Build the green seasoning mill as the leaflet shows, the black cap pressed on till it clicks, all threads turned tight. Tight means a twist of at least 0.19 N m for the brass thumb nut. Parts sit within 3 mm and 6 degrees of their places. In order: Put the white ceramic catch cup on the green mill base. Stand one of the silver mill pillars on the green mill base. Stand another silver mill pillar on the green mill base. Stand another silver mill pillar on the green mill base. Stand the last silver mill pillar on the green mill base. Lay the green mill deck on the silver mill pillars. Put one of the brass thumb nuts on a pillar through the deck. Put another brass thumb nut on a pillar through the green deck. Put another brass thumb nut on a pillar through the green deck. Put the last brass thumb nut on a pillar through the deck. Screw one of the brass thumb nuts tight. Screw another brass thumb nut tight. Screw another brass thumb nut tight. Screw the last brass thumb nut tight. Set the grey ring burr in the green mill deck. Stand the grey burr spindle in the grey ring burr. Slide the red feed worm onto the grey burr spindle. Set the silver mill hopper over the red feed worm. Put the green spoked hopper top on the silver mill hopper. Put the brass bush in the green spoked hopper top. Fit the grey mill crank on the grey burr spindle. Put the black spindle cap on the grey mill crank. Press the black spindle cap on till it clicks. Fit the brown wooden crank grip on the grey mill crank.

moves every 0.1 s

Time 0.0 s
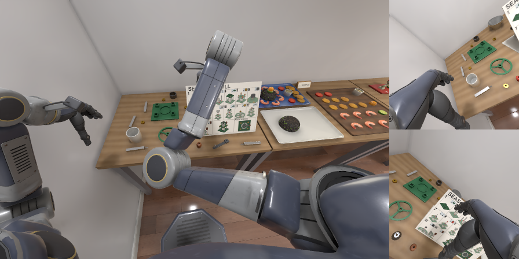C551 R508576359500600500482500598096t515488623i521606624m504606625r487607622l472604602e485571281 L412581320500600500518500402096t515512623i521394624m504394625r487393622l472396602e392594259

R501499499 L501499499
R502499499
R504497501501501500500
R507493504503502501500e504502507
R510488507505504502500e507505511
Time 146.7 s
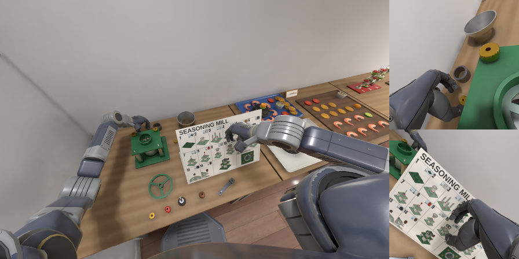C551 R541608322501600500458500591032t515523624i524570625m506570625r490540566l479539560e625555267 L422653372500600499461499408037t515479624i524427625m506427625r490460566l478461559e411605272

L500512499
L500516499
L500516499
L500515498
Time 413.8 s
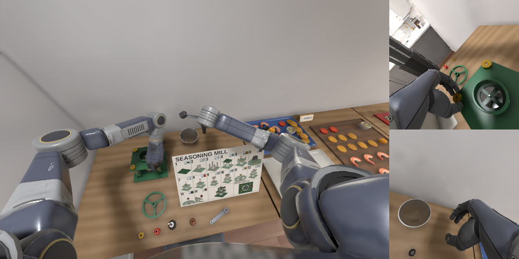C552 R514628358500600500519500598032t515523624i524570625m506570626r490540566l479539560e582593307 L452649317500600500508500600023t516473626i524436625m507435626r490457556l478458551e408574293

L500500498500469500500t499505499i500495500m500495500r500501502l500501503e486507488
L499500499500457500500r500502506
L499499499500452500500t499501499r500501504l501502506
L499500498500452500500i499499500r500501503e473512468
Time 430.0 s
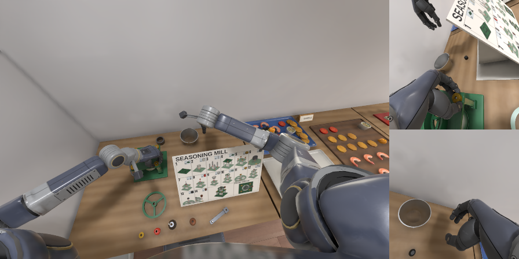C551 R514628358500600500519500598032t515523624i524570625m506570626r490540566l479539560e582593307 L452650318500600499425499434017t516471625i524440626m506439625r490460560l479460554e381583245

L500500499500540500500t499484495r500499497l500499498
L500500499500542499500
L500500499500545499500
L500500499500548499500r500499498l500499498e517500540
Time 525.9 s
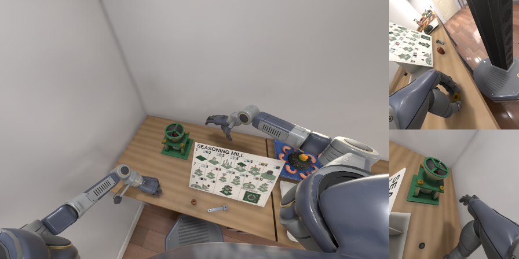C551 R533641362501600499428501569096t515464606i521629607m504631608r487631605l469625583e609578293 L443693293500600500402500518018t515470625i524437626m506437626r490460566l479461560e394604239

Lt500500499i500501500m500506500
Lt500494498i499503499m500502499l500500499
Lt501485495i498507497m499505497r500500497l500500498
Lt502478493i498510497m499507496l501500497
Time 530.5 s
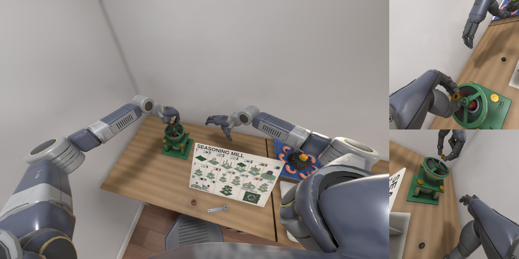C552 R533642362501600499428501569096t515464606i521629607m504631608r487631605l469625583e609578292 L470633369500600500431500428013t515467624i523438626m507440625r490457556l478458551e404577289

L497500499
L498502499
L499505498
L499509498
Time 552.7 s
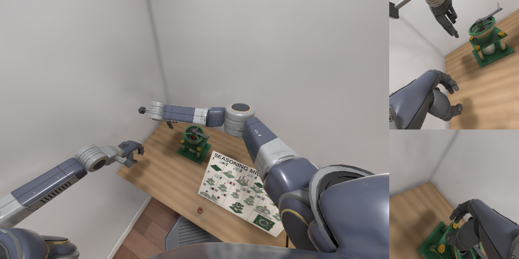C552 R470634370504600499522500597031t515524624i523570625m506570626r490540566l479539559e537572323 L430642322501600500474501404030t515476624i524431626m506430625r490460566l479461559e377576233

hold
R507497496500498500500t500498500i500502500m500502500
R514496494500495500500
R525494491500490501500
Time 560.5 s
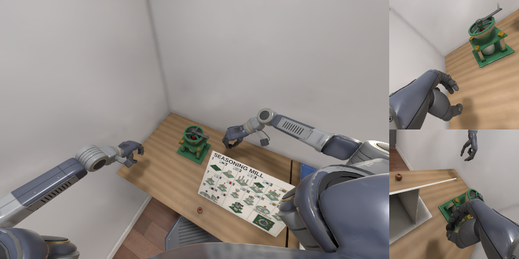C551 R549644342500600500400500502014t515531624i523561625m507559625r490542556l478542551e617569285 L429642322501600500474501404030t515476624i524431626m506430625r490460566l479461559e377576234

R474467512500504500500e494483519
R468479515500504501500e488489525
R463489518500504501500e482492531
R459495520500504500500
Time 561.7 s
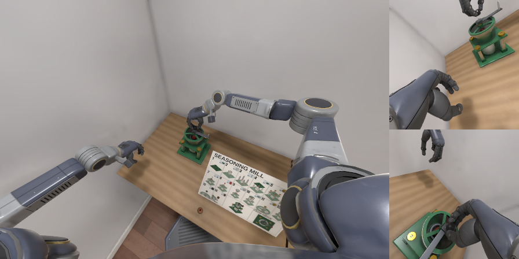C552 R500633365500600499402500520014t515531624i524561626m506560626r490543556l478542551e586563318 L430642322501600500474501404030t515476624i524431626m506430625r490460566l479461559e377576233

R497504501
R500502499
hold
Rt501509497i499494498m500495498
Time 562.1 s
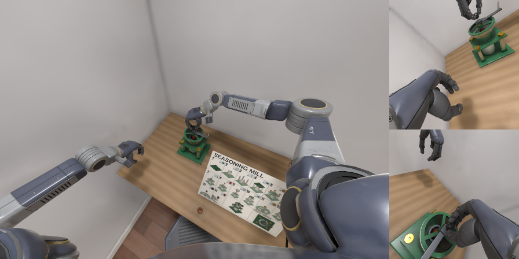C551 R498635366500600500402500520014t515531624i524561626m506560626r490543556l478542551e585564318 L430642322501600500474501404030t515476624i524431626m506430625r490460566l479461559e377576233

hold
R501500499500501500500
R502499498i499495498
R503500498
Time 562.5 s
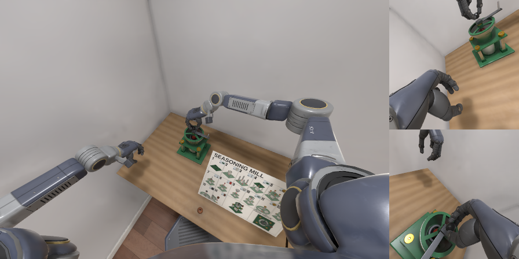C551 R499635365500600500402500521015t516530624i524561625m507560625r490543556l478542551e585563318 L430642322501600500474501404030t515476624i524431626m506430625r490460566l479461559e377576233

R503501498
R502504498
R501507498
R501507499
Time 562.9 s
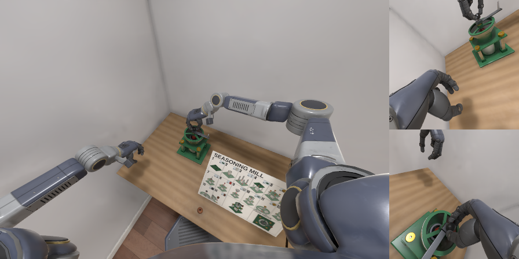C551 R499637365500600500402500521015t516531624i524561625m507560626r490543556l478542551e586565318 L430642322501600500474501404030t515476624i524431626m506430625r490460566l479461559e377576234

R500505499
R500503499
R501501499
hold
hold
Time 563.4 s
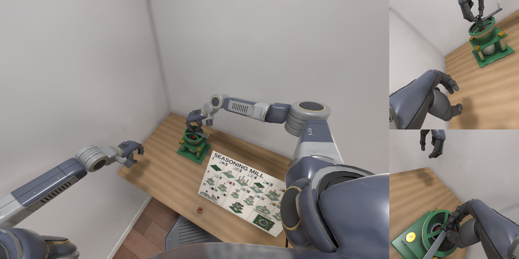C551 R499638365500600500402500521015t516531624i524561625m507559625r490543556l478542551e585566318 L430642322501600500474501404030t515476624i524431626m506430625r490460566l479461559e377576234

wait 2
Rt500508498i499496499m499496499
Rt500503500i500498500m500499500
Rt500499500i500501500m500501500
Rt500498500i500502500m501502500
R501498499t500497500i500503500m500503500
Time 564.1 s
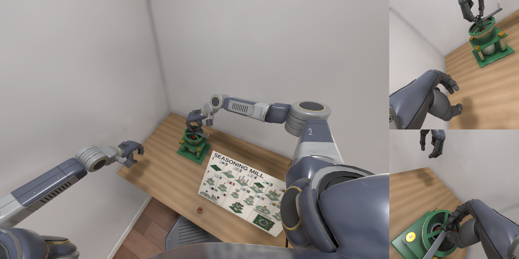C551 R499638365500600500402500521018t516529624i524562625m506561626r490543556l478542551e585566318 L430642322501600500474501404030t515476624i524431626m506430625r490460566l479461559e377576234

R501496499t500496500i500504500m500505500
R500491498t500496500i500505500m500508500r500498503l500500502
R500488498t500498500r500498506l501498505
R500488498m500504500r500498506l501497505
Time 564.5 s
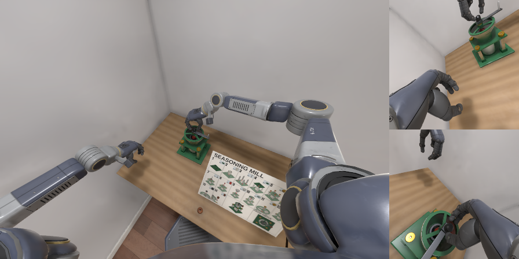C552 R499636365500600500402500521027t516525624i524567625m507567626r490541557l478542552e586564318 L430642322501600500474501404030t515476624i524431626m506430625r490460566l479461559e377576233

R500491498i500501500r500500503l501498505e500494501
R500495498500501500500r500500502l500500503e500494501
Rt499500500r500500502l500500502
Rl500500502
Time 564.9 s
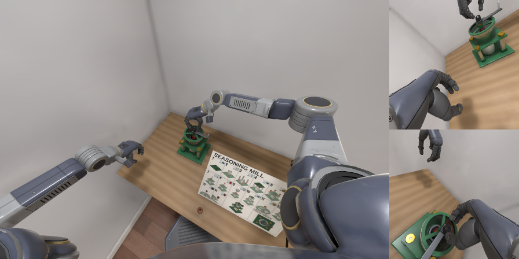C551 R499633365500600500403500522029t515525624i524568626m507569626r490540563l478540558e586562318 L430642322501600500474501404030t515476624i524431626m506430625r490460566l479461559e377576234

Rr500500502
Rt500505500i500495500m500495500r500500503
Rm500494500r500500502
Rt500505500i500494500m500494500
Rt500505500i500494500m500494500
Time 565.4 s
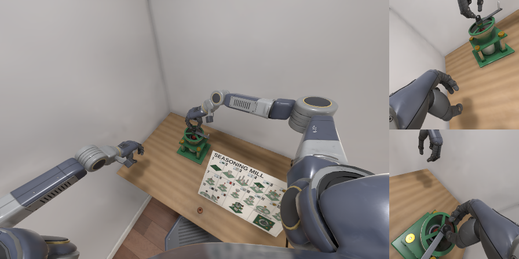C551 R499633365500600500403500522019t515529624i524564626m507564626r490540566l478540559e586562318 L430642322501600500474501404030t515476624i524431626m506430625r490460566l479461559e377576234

Rt500504500i500494500m500494500
Rt500505500i500494500m500494500
Rt500505500i500494500m500494500
Rt500505500i500494500m500494500
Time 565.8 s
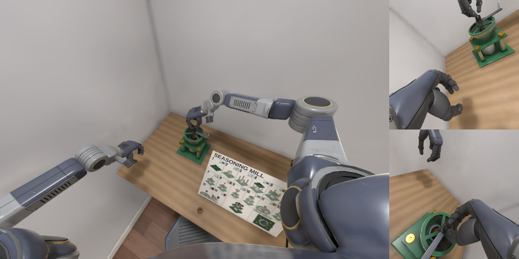C551 R499633365500600500403500522008t515534625i524557626m507558626r490540566l478540559e586562318 L430642322501600500474501404030t515476624i524431626m506430625r490460566l479461559e377576234

Rt500505500i500494500m500494500
Rt500505500
Rt500505500m500497499
R500501499t500504499i499497499m500497499
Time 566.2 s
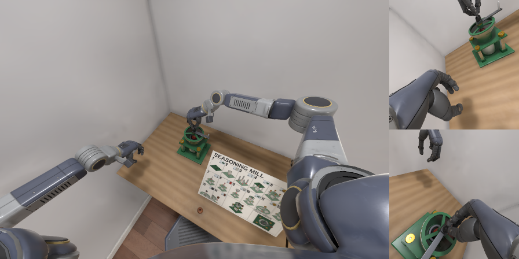C551 R499633365500600500403500522000t515540625i524551626m507551626r490540566l478540559e586562318 L430642322501600500474501404030t515476624i524431626m506430625r490460566l479461559e377576234

R500503499500499500500t501510496i498495497m499495497r500500498l501500499
R501506499t501510496i498494498m499495497r500500497l501500497
R501508499t500505499i499498499m500498499r500500497
R501510499t501506498i499495498m500496499r500500497
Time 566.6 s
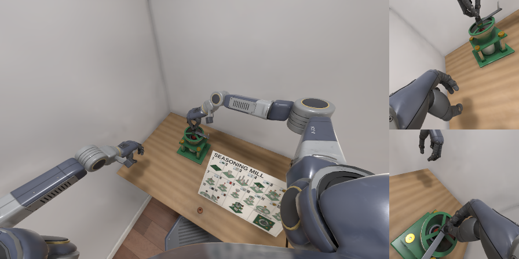C551 R499634365500600500402500522000t515542624i524550626m506549624r490540563l479540557e586563318 L430642322501600500474501404030t515476624i524431626m506430625r490460566l479461559e377576234

R501512499l500500498
R502514499r500501498
R501515499r500501500
hold
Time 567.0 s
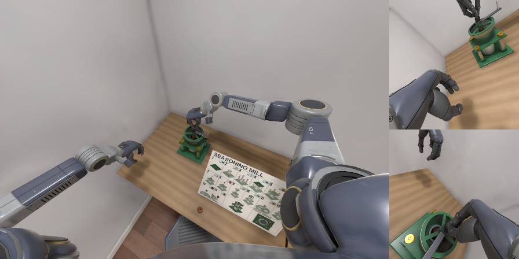C551 R498635367500600501402499522000t514539624i523546624m506546623r490541561l479540555e585565320 L429642323501600501474501404030t515476624i524431626m506430625r490460566l479461559e377576235

R502513498
R503507498l500500501
R503501499
R502497499e501497500
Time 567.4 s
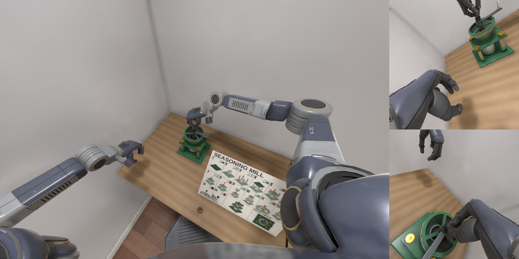C551 R499634366500600500402500521000t515540624i523546624m506547624r490541562l479540556e585564319 L430642323501600500474501404030t515476624i524431626m506430625r490460566l479461559e377576235

R502494498t501507498i500501500m500501500e501496500
R502494497t501508498r500500501e501497500
R501496497t501509498m500499499e500499500
Rt501511496i499499499m500497498r499500500e498501501
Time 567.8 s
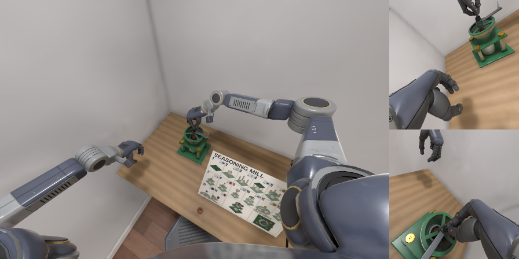C551 R499633365500600500402500521000t515540625i523547625m506549624r490541563l479540556e586562318 L430642322501600500474501404030t515476624i524431626m506430625r490460566l479461559e377576233

Rt501509497m500497499r500500499
hold
Rt502513495i499497498m499496498r500500499l500500499
Rt502512496i501500500
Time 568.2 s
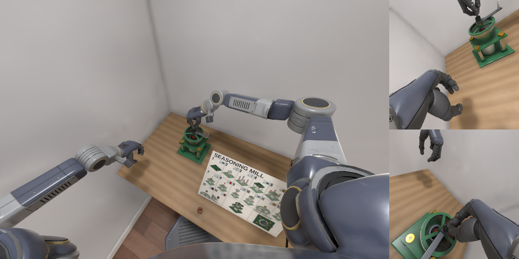C552 R499633365500600500402500521000t514541624i523547625m507549625r490541562l478540556e586563318 L430642322501600500474501404030t515476624i524431626m506430625r490460566l479461559e377576233

Rt501504498i501505500m500504499r500500501l501500501
Rt500489500i502515502m500516501r500500502l501499502
Rt500481500i501520500m500520501l501499503
Ri501518501m500517501r500500502l500500502
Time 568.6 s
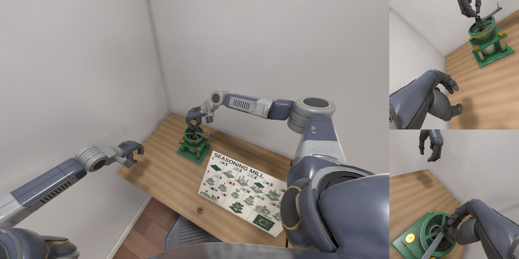C551 R499633365500600500402500521012t515534624i525560626m506562625r490541563l479539557e586563318 L430642322501600500474501404030t515476624i524431626m506430625r490460566l479461559e377576234

R501501499i499511499r500500502l500500502
R501503499t500497500
R501507499i499501499r500499501
R500510499r500499501
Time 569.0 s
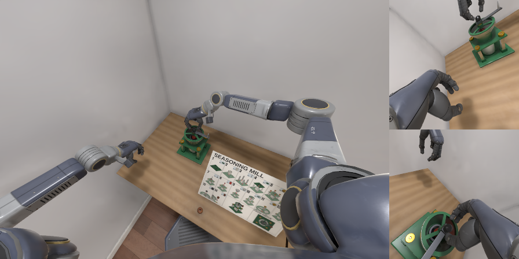C551 R499634365500600500402500521032t515523624i524570625m506570625r490541565l479539559e586564318 L430642322501600500474501404030t515476624i524431626m506430625r490460566l479461559e377576234

R500510499
R501507499
R501503499
hold
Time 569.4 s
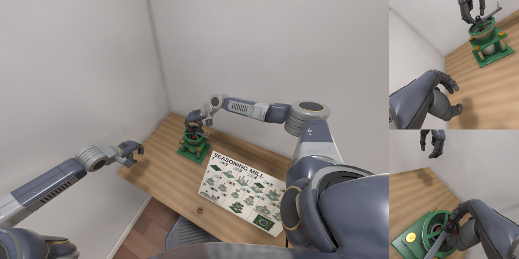C551 R499638365500600500402500521032t515524624i524570625m506570625r490540566l479539559e585566318 L430642322501600500474501404030t515476624i524431626m506430625r490460566l479461559e377576233

hold
Rt500504500i500496500m500495500
hold
Rt500504500m500495500
Rt500503500i500496500m500495500
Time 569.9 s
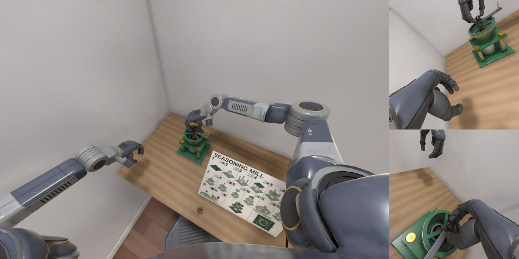C551 R499638365500600500402500521024t515527624i524567625m506566625r490540566l479539559e585566318 L430642322501600500474501404030t515476624i524431626m506430625r490460566l479461559e377576233

Rt500503500m500495500
Rt500503500i500496500m500495500
Rt500504500i500496500m500495500
Rt500499500i500496500m500499500
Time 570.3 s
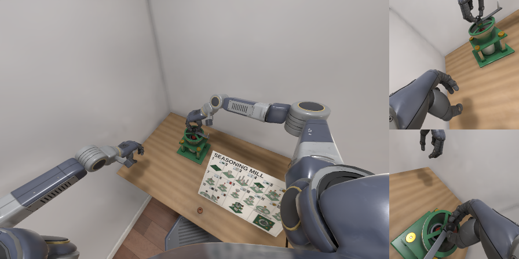C551 R499638365500600500402500521017t515529624i524562625m506561626r490540566l479539559e585566318 L430642322501600500474501404030t515476624i524431626m506430625r490460566l479461559e377576233

Ri500496500
Rt500503499i500501500m500498499
Rt501509498i500500499m500496498r500501499l500500499
Rr500500497l501500497
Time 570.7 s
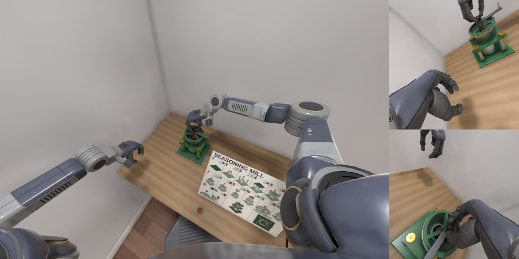C551 R499638365500600500402500521017t515529624i524562625m506560625r490540566l479539559e585566318 L430642322501600500474501404030t515476624i524431626m506430625r490460566l479461559e377576234

Rt500507499i499498500
R501498498i499497500m500496499r500500497
R501497498r500500497l500500498
R500495498e501496500
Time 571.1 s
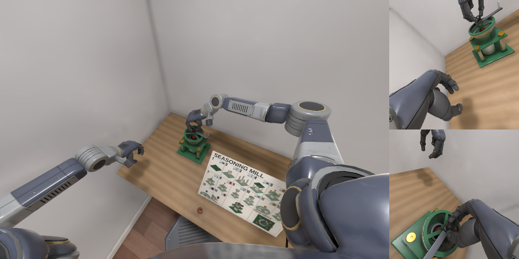C551 R499638365500600500402500521016t515530624i523562625m507560626r490540562l479539556e585566318 L430642322501600500474501404030t515476624i524431626m506430625r490460566l479461559e377576233

R500493498m499495498r500500497l500501498e500495501
R501494499r500501498e499498501
R501496499t500507498i500497499r500501498l500501498e500499500
R500497498t500508498e500498500
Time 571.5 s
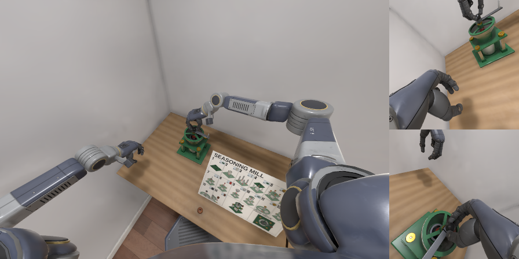C552 R499636365500600500402500521015t515530625i523561625m506560626r490541559l479540554e586564318 L430642322501600500474501404030t515476624i524431626m506430625r490460566l479461559e377576233

Rt501509498r499501498l500501498e498500501
hold
R501499499t500509498i499496499m500494498r500501498
Rr500501498l500501499
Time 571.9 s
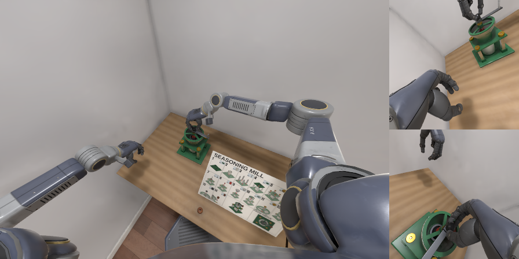C552 R499636365500600500402500521015t515531625i524561625m506560626r490541558l478541552e586564318 L430642322501600500474501404030t515476624i524431626m506430625r490460566l479461559e377576233

hold
hold
R500501499
R500503499
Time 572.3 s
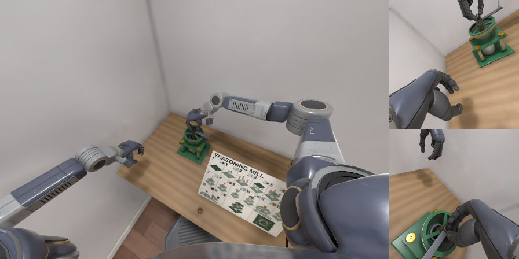C551 R499636365500600500402500521015t515530625i523561625m506559626r490542556l478542551e586565318 L430642322501600500474501404030t515476624i524431626m506430625r490460566l479461559e377576233

R501504499501500501500
R501503499
R501502499
hold
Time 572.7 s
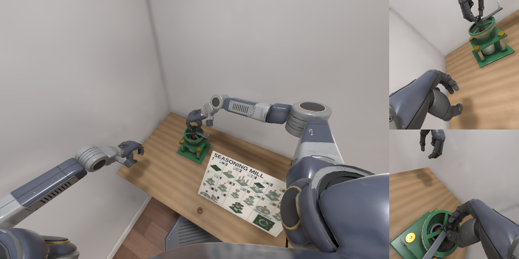C552 R499638365499600501402499521015t515530625i523561625m506559626r490542556l478542551e586566317 L430642322501600500474501404030t515476624i524431626m506430625r490460566l479461559e377576233

hold
Rt500508498m500496498r500501500
Rt500503499i500499499m500498499
Rt500499500i500501500m500501500r500499500
Rt500498500i500502500m500502500r500499500
R501498499t500497500i500503500m500503500
R501496498500499500500t500496500i500504500m500504500
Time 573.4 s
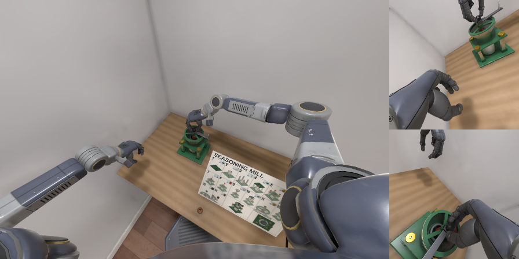C551 R499638365499600500402499521019t515528625i523563625m506562626r490542556l478542551e586566317 L430642322501600500474501404030t515476624i524431626m506430625r490460566l479461559e377576233

R501491495500498500500t500491500i500510500m500512500r500500503l501498502
R501487491500497500500t500490499i500512500m500513499r500499504l501498503e502491501
R502487481500493500500i500509500r500497504l500498506e508491497
R504489470500489500500t500497500r500499506l500499505e513496493
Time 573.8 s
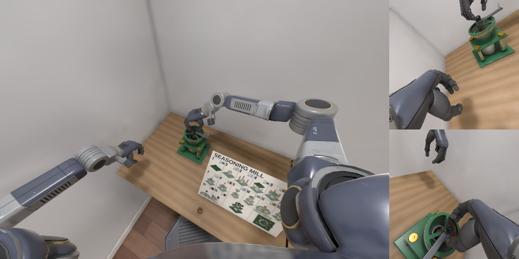C552 R500633361500600500401500515041t515519624i524575625m506574625r490540560l479540554e588563317 L430642322501600500474501404030t515476624i524431626m506430625r490460566l479461559e377576233

R505493460500485501500e513500492
R505497453500482501500e514503490
R505500450500481500500r500500502l500500502e513505490
R505500450500481500500e510504492
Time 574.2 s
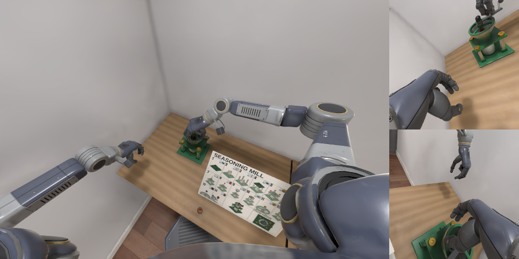C551 R502632342499600501401499490043t515518625i524575625m506576625r490540565l478539558e595563313 L430642322501600500474501404030t515476624i524431626m506430625r490460566l479461559e377576234

R504500451500480500500e509502493
R504500450500480500500r500500501e506500495
R505500449499481499500l501500500
R506500449499480499500
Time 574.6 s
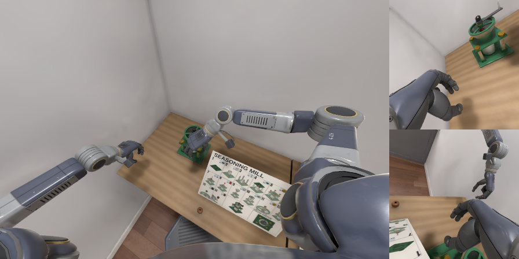C551 R503632323499600501407499464043t515518625i524576625m506576625r490540566l478539559e598563310 L430642322501600500474501404030t515476624i524431626m506430625r490460566l479461559e377576234

R505503450500480500500e501504498
R504508452500480500500e498504501
R504516457500480500500e494509503
R503525463499480500500e489514506
